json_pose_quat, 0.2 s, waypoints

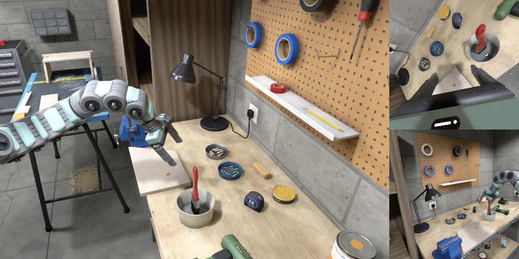R 753 68 222, 49 7 -87, -46 -83 -33, 96. Base. Camera 538 -790 826, 28 82 -50, 95 -32 0
{"arm": {"position": [0.753, 0.068, 0.222], "rotation": [0.108, -0.927, 0.275, -0.233], "gripper": 0.096}, "base": [0.000, 0.000, 0.000]}

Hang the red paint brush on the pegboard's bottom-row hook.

{"arm": {"position": [0.746, 0.052, 0.216], "rotation": [0.106, -0.925, 0.251, -0.263], "gripper": 0.093}}
